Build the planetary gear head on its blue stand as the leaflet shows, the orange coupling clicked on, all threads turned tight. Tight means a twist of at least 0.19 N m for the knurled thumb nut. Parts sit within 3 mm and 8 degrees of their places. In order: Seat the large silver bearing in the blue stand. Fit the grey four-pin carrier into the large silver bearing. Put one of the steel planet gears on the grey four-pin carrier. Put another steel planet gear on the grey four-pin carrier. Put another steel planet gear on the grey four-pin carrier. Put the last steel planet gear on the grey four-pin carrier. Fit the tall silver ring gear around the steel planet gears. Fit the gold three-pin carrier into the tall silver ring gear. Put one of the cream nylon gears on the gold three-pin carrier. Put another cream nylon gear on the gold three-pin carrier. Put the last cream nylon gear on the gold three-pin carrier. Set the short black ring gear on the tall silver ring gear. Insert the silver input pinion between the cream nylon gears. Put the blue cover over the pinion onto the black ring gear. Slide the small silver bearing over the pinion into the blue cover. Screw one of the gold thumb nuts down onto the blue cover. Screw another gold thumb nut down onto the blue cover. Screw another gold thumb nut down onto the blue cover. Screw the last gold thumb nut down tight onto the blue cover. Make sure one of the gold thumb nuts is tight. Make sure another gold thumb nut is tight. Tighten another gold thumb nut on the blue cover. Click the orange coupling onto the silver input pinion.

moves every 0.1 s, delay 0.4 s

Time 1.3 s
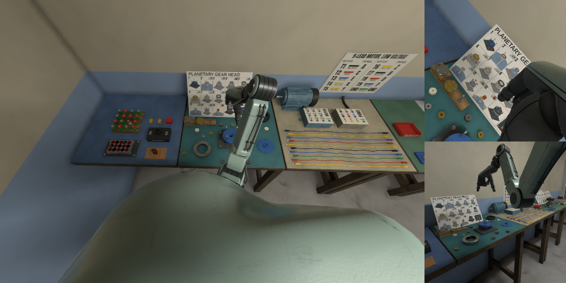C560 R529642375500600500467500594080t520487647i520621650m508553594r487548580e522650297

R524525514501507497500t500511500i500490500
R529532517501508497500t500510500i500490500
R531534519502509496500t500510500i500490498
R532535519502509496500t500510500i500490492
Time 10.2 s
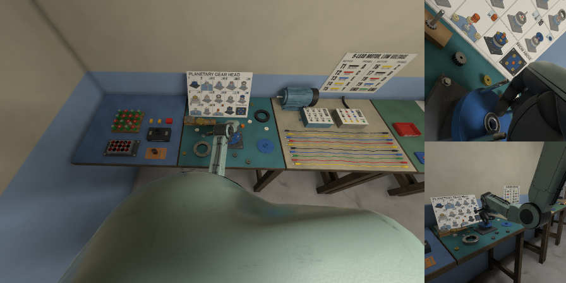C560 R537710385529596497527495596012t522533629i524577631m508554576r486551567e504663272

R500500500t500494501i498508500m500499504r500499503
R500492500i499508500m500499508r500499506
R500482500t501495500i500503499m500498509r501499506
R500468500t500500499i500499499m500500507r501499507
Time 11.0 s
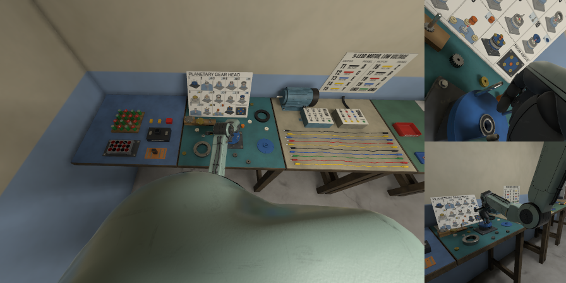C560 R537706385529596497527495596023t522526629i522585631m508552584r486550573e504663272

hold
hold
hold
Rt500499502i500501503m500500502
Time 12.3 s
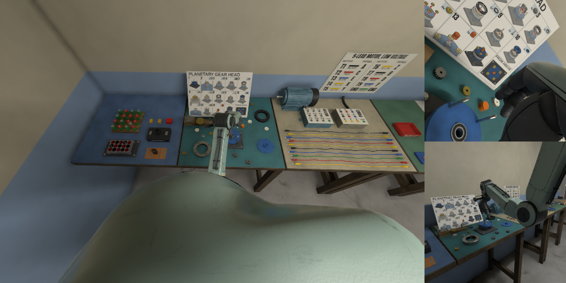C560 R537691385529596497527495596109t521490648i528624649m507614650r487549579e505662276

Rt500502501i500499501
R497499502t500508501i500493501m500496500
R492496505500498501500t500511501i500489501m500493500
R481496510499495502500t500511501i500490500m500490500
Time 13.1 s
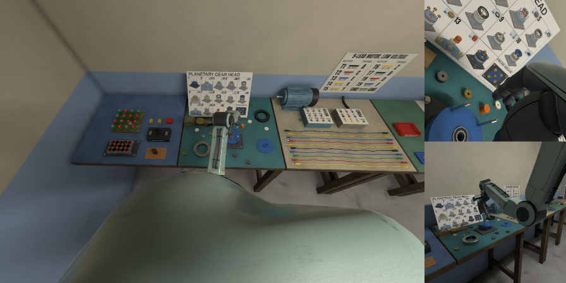C560 R535690387528596497525496597103t519495648i530615652m508620650r487549579e505661276

R457507522500490506500t500505499i500495500m500495500
R458507522499490506500i500496500m500496500
R458507522499490506500t500505500i500496500
R458509522500490506500i500499500
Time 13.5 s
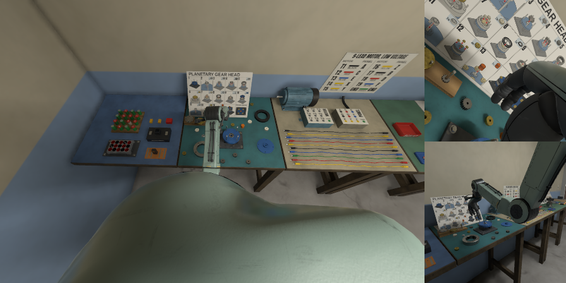C560 R517691396522598499512499599084t520503649i530607650m508606650r487549579e503659283

R457509522500490506500t500508500i500497500m500496499r500500498
R457509523500490506500t500501500i501500500m500499500r500500501
R458509523500490506500t500501500i501499500m500501500
R459509522500491506500
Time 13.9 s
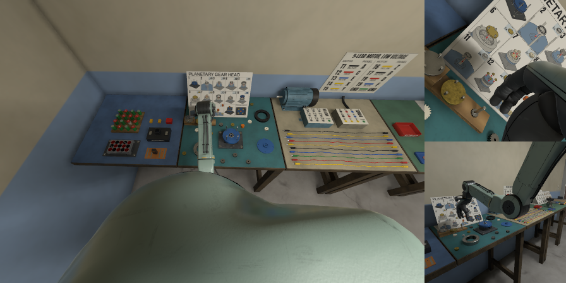C560 R498695406514599499497501600073t520509648i530602650m508601650r487549579e499656291

R461508521500491506500
R468507517500492505500
R479505511501495503500
R489502506501498502500
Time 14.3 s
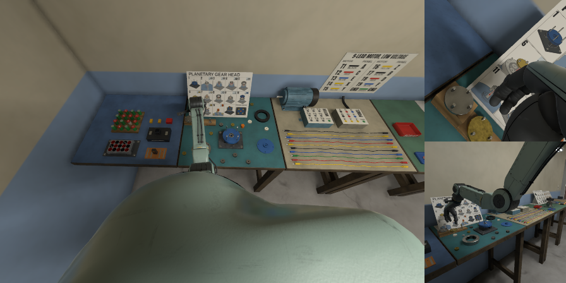C560 R476699417505600499480502598069t520512648i531601650m508600650r487549580e494648303

hold
hold
hold
R500501500
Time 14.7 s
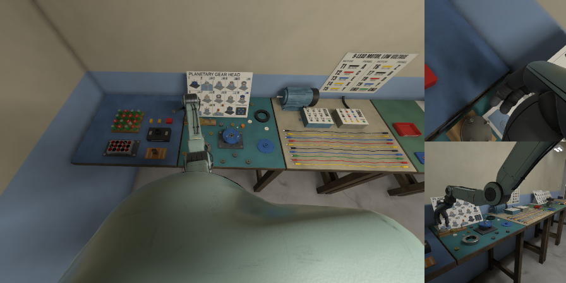C560 R466702422501600499472501596069t520512648i531601650m508601650r487549580e491643310

R500506500
R500512500
R500518500
R501522500t500502500i500498500m500498500
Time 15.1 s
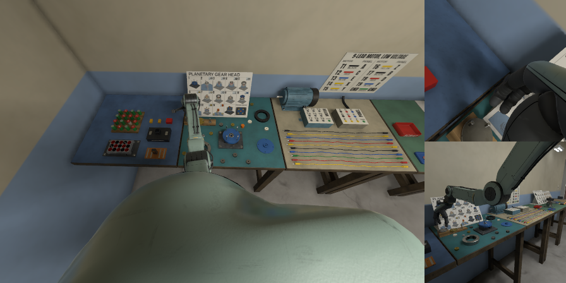C560 R466702423500600500472500596069t520512648i531601650m508601650r487549580e491643310

R501519500t500505500i500495500m500495500
R500513500t500505500
R500507500t500505500i500495500m500495500
R500502499t500504500i500495500m500495500
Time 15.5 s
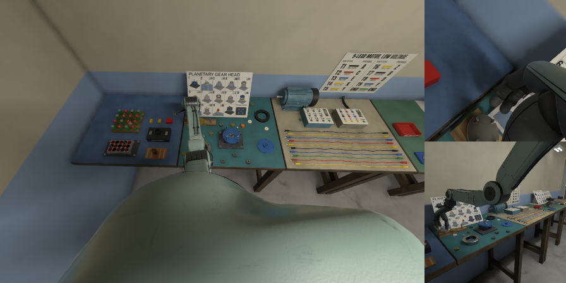C560 R466709423500600499472501596069t520512648i531600650m508600650r487549580e491643311

Rt500504500i500495500m500495500
Rt500503500i499500500m500495500
Rt500499500m500495500
Rt500505500i499496500m500498500r500500499
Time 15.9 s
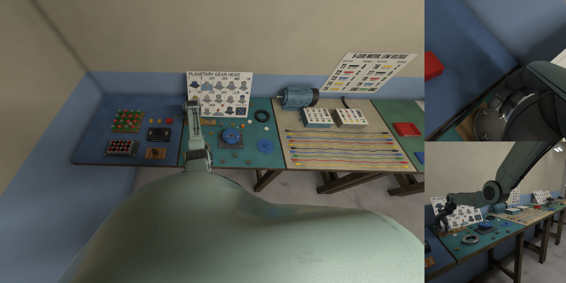C560 R466713423500600500472500596057t520518649i531594650m508594650r487549580e491642311

Rt500512499i500492499m500496499r500500496
Rt501519497i500490499m500494498
Rt501516497m500492497r500500496
Rt500517497i499489498m500489497r500500497
R499499500r500500497
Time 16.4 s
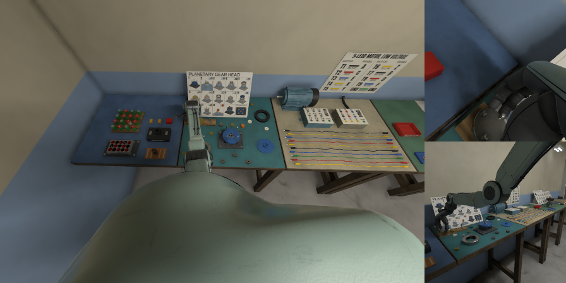C560 R466713423500600500472500596052t520521649i530593650m508591650r487549579e491643311

R499493500r500500497
R500484500m500490498r500501497
R500474500
R502467499i499491499r500501497
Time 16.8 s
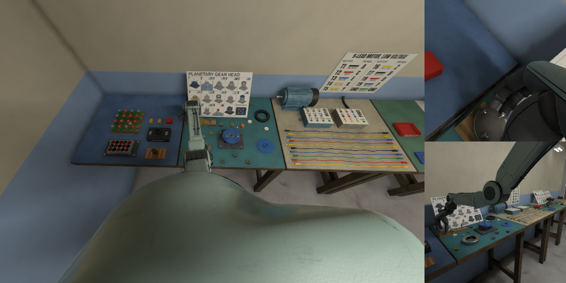C560 R466713423500600500473500596050t520522648i531592650m508591650r487549575e491643311

R511466494500502500500
R523468489500505500500r500501497
R533472483500506500500
R540474479500507500500
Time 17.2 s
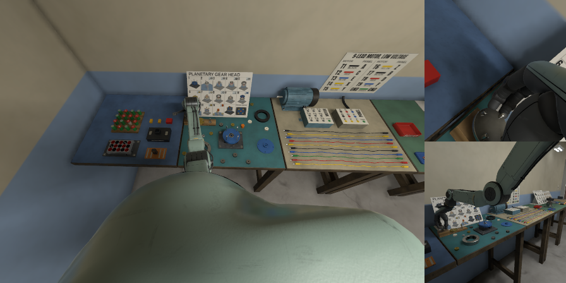C560 R466705422500600500472500596050t520522649i531591650m508591650r487550571e491643310

R543478477499508500500
R544481477499509500500
R545484477499509500500
R546486477499509500500
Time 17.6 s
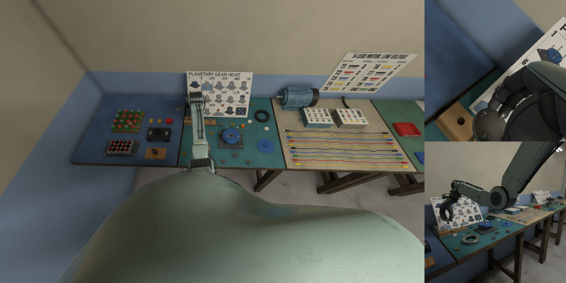C560 R479690415500600501481499598050t520522649i531591650m508590650r487551568e496650302

R546488476499509499500
R547491476499509499500
R547495476499509500500
R547499476499509500500
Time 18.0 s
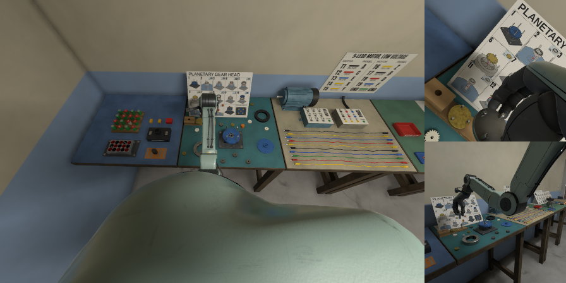C560 R499683405499600501494499600050t520522649i531591650m508590650r487551568e502655293

R546507476499509499500
R544514477499508499500
R536523481500507500500
R526530486500505500500
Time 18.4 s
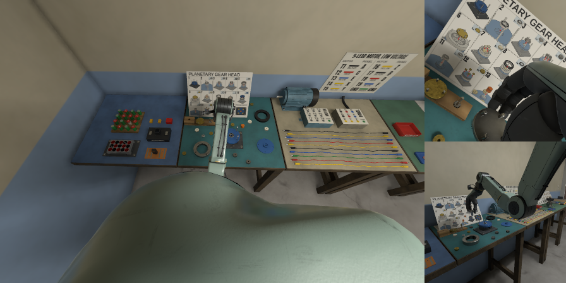C560 R516680395499600501506499600050t520522649i531591650m508590650r487551568e506657288

R514528492499503499500
R505520498
R501511500
hold
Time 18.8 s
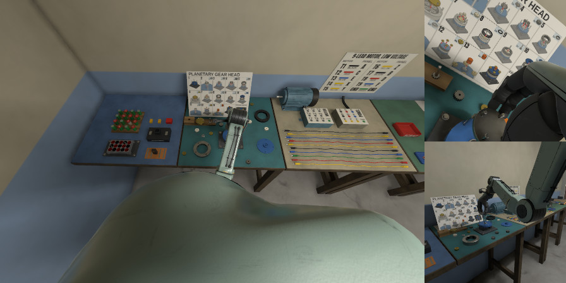C560 R533688386499600501518500598050t520522649i531591650m508590650r487551568e510660279

hold
hold
hold
R500501500501500500500
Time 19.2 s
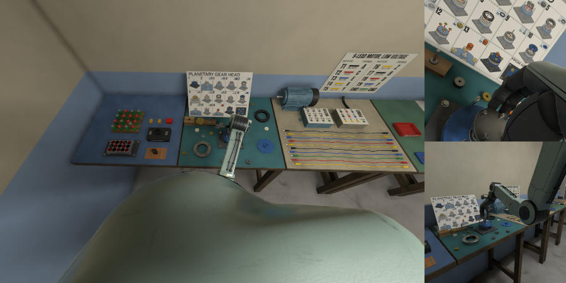C560 R536696385500600500519500598050t520522649i531591650m508590650r487551568e510661275

R500503500501500501500
R500504500
R500504500
R500505500
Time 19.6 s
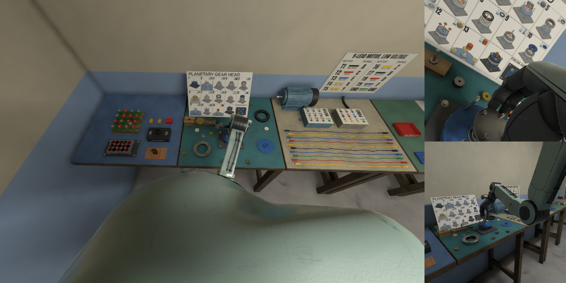C560 R536696385500600500519500598050t520522649i531591650m508590650r487551568e510661275

R500506500
hold
hold
hold
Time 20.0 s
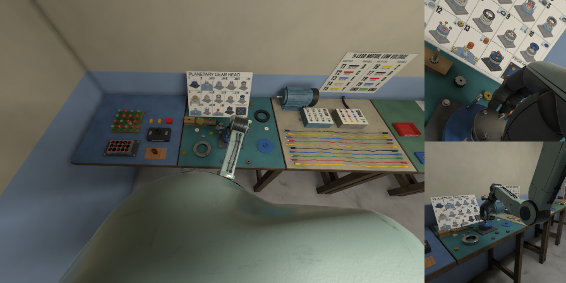C560 R536698385499600501519500598050t520522649i531591650m508590650r487551568e510662275

R500504499
R500509500
R500511500
R499510500
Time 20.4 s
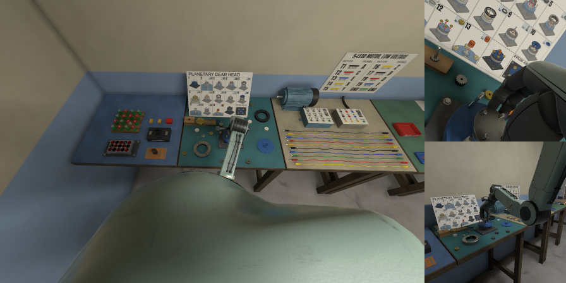C560 R536700385499600501519500598050t520522649i531591650m508590650r487551568e510662274

hold
R500501499
hold
hold
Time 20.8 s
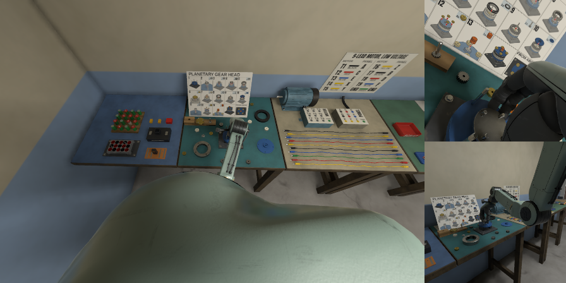C560 R536704385499600501519500598050t520522649i531591650m508590650r487551568e509662274

R500500500t501513498i500494499m499492498r500501500
R500501500t500504500i500498500m500497500r500501500
Rt500499500i500501500m500501500r500499500
R500500500r500499500
Ri500501500m500501500
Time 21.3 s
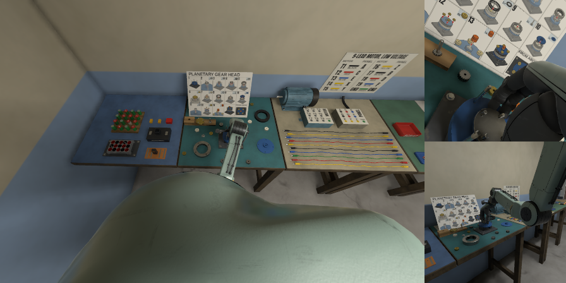C560 R536705385499600501519500598050t520522649i531591650m508590650r487551568e509662273

Rt500499500i500501500m500501500
Rt500497500i500503500m500503500
R500499500t500495500i500505500m500505500r500499503
R500494500t500496500i500503500r500499506
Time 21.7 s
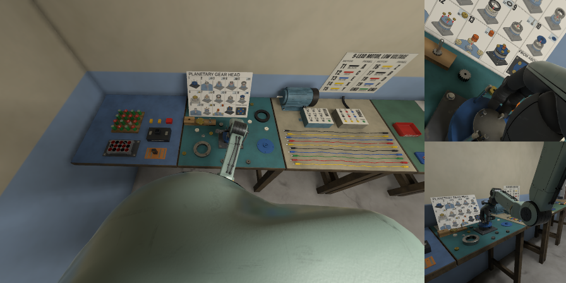C560 R536705385499600501519500598053t519520649i531593650m508592650r487551568e509662273

R500486500t500498500r500499506
R500476500r500499507
R500470500r500499506
R500473500
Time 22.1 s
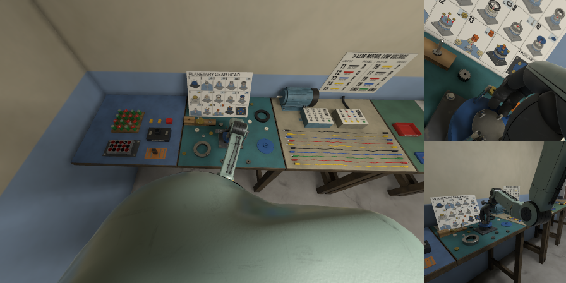C560 R536704385499600501519499598062t519516649i531597650m508596650r487550571e509662273

R500482500r500500502
R500492500r500500501
R500498500
hold
